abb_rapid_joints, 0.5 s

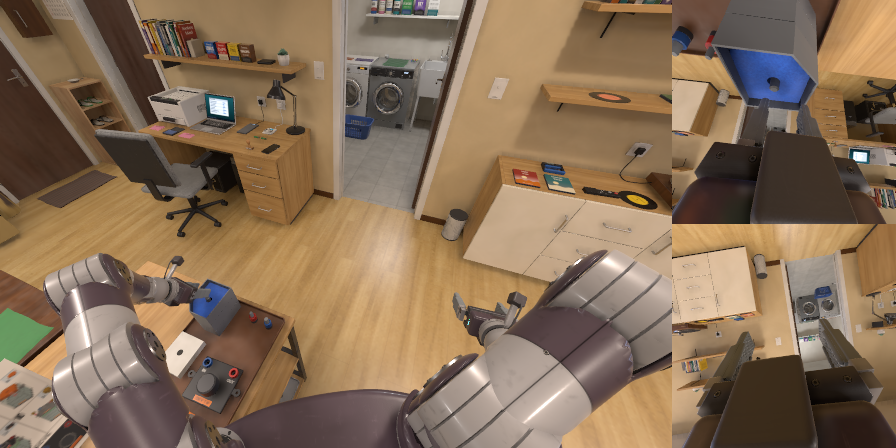R joints 68 -13 60 126 133 54 5, 298 -422 1082, 78 -35 -53, 41 91 0, 94. L joints 34 57 17 75 66 34 55, 554 381 924, 47 -29 -83, 56 83 3, 42. Torso joints 806. Base. Camera 23 -11 1686, 72 -10 -69, -14 -99 0
T_ROB_R: MoveAbsJ [67.7,-12.7,60.2,126.2,133.3,53.7,5.4], vmax, fine, tool0;
T_ROB_R: g_MoveTo 94.0;
T_ROB_L: MoveAbsJ [33.6,57.4,16.7,74.9,65.9,33.7,54.7], vmax, fine, tool0;
T_ROB_L: g_MoveTo 41.7;
Set_torso [805.8];
Set_base [0.0,0.0,0.0];

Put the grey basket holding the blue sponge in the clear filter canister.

T_ROB_L: MoveAbsJ [27.7,58.7,10.8,73.6,30.8,32.0,53.4], vmax, fine, tool0;
T_ROB_L: g_MoveTo 34.7;
Set_base [0.0,-0.1,0.0];
